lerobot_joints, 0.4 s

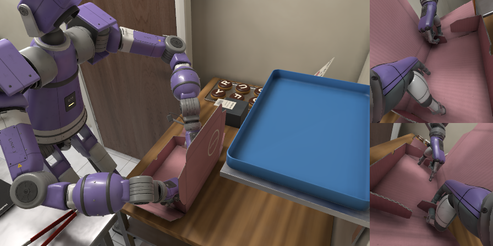R joints 57 29 -44 81 74 -60 -50, 511 -70 18, 4 9 -99, 29 95 10, 0, tips 17 36 107, 20 48 107, 7 46 60, -10 43 56. L joints 84 48 -94 96 66 -30 2, 487 115 14, 1 -1 -100, -61 79 -1, 64, tips 18 8 123, 15 -98 125, 6 -44 75, -10 -40 66. Torso joints 468. Base. Camera 847 -561 818, -39 68 -62, 88 47 -4
{"right_j1.pos": 56.7, "right_j2.pos": 29.1, "right_j3.pos": -44.4, "right_j4.pos": 80.6, "right_j5.pos": 74.4, "right_j6.pos": -59.8, "right_j7.pos": -50.0, "right_grip.pos": 0, "right_thumb_x.pos": 16.8, "right_thumb_y.pos": 35.7, "right_thumb_z.pos": 106.6, "right_index_x.pos": 19.8, "right_index_y.pos": 48.2, "right_index_z.pos": 107.2, "right_middle_x.pos": 6.5, "right_middle_y.pos": 46.0, "right_middle_z.pos": 60.2, "right_ring_x.pos": -9.8, "right_ring_y.pos": 42.6, "right_ring_z.pos": 56.1, "left_j1.pos": 83.7, "left_j2.pos": 47.6, "left_j3.pos": -94.5, "left_j4.pos": 95.8, "left_j5.pos": 66.1, "left_j6.pos": -30.2, "left_j7.pos": 1.9, "left_grip.pos": 67, "left_thumb_x.pos": 18.3, "left_thumb_y.pos": 8.5, "left_thumb_z.pos": 123.1, "left_index_x.pos": 15.4, "left_index_y.pos": -98.3, "left_index_z.pos": 125.4, "left_middle_x.pos": 6.0, "left_middle_y.pos": -43.6, "left_middle_z.pos": 74.8, "left_ring_x.pos": -10.2, "left_ring_y.pos": -40.0, "left_ring_z.pos": 66.5, "t1.pos": 468.1, "forward.pos": 0.0, "left.pos": 0.0, "turn_left.pos": 0.0}

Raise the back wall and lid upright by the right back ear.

{"right_j1.pos": 56.8, "right_j2.pos": 28.7, "right_j3.pos": -44.5, "right_j4.pos": 79.7, "right_j5.pos": 74.8, "right_j6.pos": -59.9, "right_j7.pos": -50.4, "right_grip.pos": 0, "right_thumb_x.pos": 20.9, "right_thumb_y.pos": 55.7, "right_thumb_z.pos": 92.5, "right_index_x.pos": 25.8, "right_index_y.pos": 28.2, "right_index_z.pos": 86.2, "right_middle_x.pos": 6.4, "right_middle_y.pos": 44.6, "right_middle_z.pos": 62.5, "right_ring_x.pos": -9.8, "right_ring_y.pos": 42.6, "right_ring_z.pos": 56.0, "left_j1.pos": 83.4, "left_j2.pos": 47.2, "left_j3.pos": -95.0, "left_j4.pos": 94.8, "left_j5.pos": 66.8, "left_j6.pos": -29.8, "left_j7.pos": 0.6, "left_grip.pos": 52, "left_thumb_x.pos": 15.3, "left_thumb_y.pos": 7.9, "left_thumb_z.pos": 122.6, "left_index_x.pos": 16.5, "left_index_y.pos": -91.2, "left_index_z.pos": 127.4, "left_middle_x.pos": 6.0, "left_middle_y.pos": -43.7, "left_middle_z.pos": 74.2, "left_ring_x.pos": -10.2, "left_ring_y.pos": -40.0, "left_ring_z.pos": 66.6, "t1.pos": 467.5, "forward.pos": 0.0, "left.pos": 0.0, "turn_left.pos": 0.0}
